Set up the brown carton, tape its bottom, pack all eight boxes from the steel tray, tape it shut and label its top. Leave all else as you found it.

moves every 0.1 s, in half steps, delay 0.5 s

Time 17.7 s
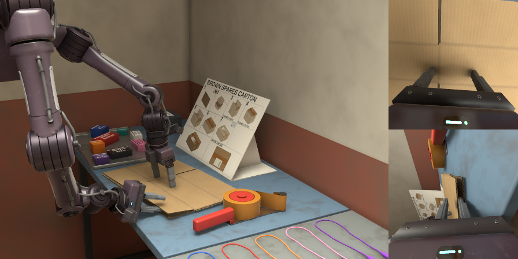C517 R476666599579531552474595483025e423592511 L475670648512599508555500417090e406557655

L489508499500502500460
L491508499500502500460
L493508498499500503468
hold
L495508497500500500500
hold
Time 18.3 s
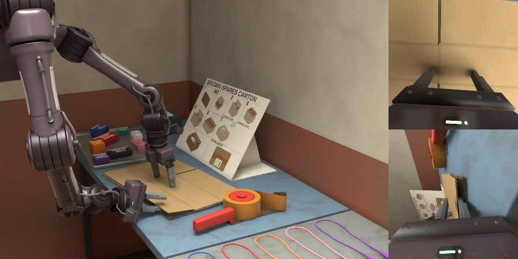C517 R477666600579531552474595483024e423592511 L475670648512599508555500417087e406557655

hold
hold
L496490499
L496458499e497474530
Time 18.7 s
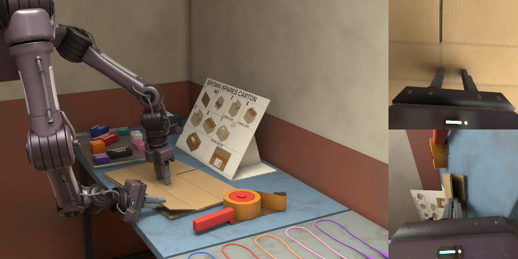C517 R477665600580530552475595483003e423592512 L474670648511599508555500417041e407557655

R500488500e517496488 L498418501e493454551
R503466501496500506500 L496388499e488446554
R505450503494500508500 L497374499499504498500e484442554
R505442503494500508500 L497370499498510494500e479440553
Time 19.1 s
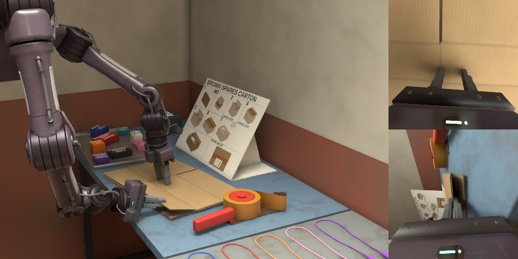C517 R477665600580530553475595483003e423592512 L474670648512599508555500417041e406557655

R505440503494500508500 L491372499500524485500e461440561
R506438504496500508500 L480378498503540476500e433442572
R506436506496500508500 L461400496510554465500e405454572
R506436506496500508500 L439426488520566458500e381466567
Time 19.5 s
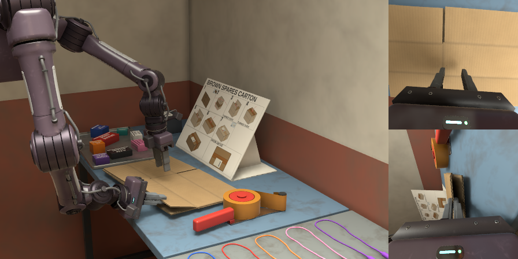C517 R478662600579531552474595483003e426591509 L474654648512599508555500416041e404549665

R504438507498500507500 L425454482528566457500
R506440504497500505500 L421474477536558461500
R508442504497500505500 L428486479542546468500
R507450502499500504500 L442494483542536474500
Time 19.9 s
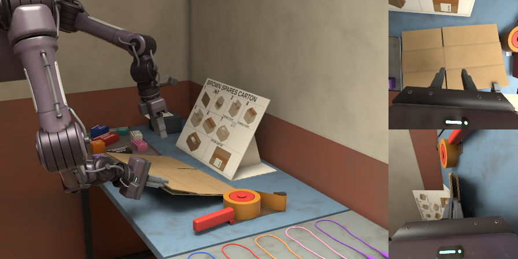C517 R479649601577539551468592478003e432587500 L472627647524597505539495408041e394536680

R507460502501500504500 L454500487539528479500e455500504
R504478501 L463502495539520485500e480502502
L471502501538516488500e491520497
R497498499502500499500 L473506502537514490500e504534492
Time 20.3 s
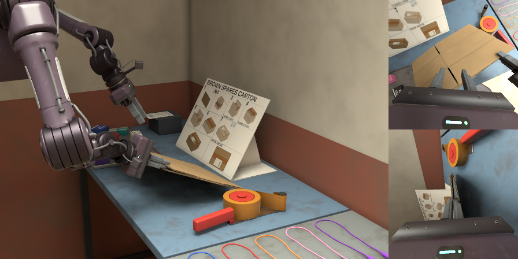C517 R480636603574546549462589474003e436584496 L457616644554584505492511401041e368531692

L477506507537512492500e520542490
L483510514542512495500e535550485
L488514521546510498500e537560478
L493514525542508499500e526556477
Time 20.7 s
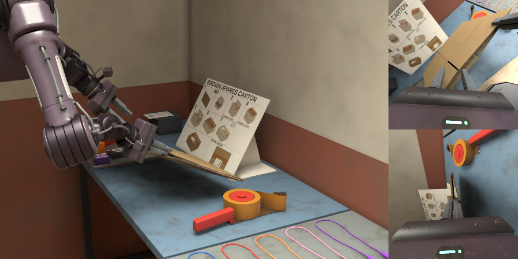C517 R482627603573549548460587473003e438583495 L447615642569571515475542413041e357531693

R499498498 L500514525536506501500e515544481
L501508516523504501500e508526487
hold
L499500498
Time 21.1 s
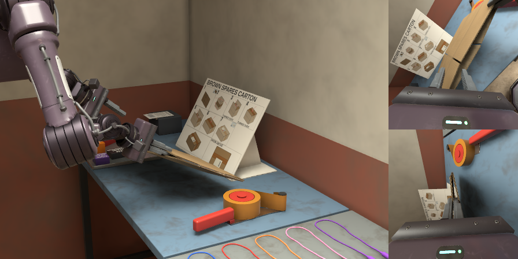C517 R482627603573549548460587473003e438583495 L442617644574562526469566431041e360540691

hold
L499500498502500499500
L499506496509502495500e505524488
L498512494515504489500e503546476
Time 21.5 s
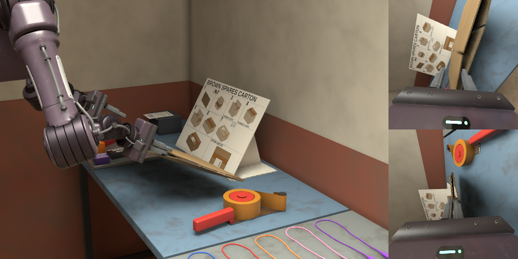C517 R482627603573549548460587473003e438583495 L441620649575554537466581452041e364549687

L506514498513502489500e493542479
L517514507507500496500e488522489
L525516511e486510496
L527514512e485506499
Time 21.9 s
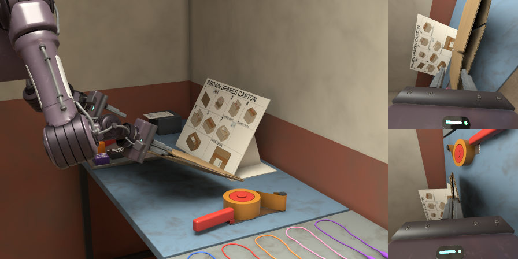C517 R482627603573549548460587473003e438583495 L442620650576554538466581453041e364550686

L525514513e491502499
L523512512e503498501
L512508505
hold
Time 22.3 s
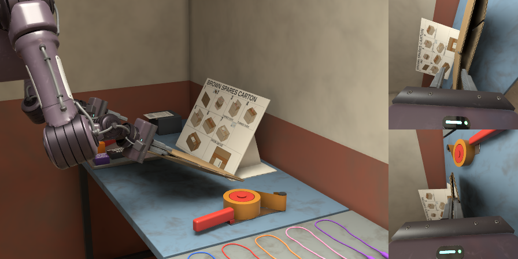C517 R482627603573549548460587473003e438583495 L444623650579546541470587461041e363558682

R497496499504498501500 L497498499
hold
hold
hold
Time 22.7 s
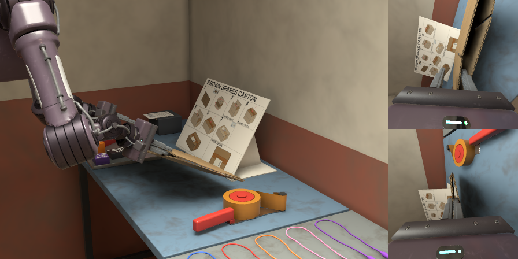C517 R482627603573549548460587473003e438583495 L450627653579546541470587461041e362559682

hold
hold
L499500498
hold
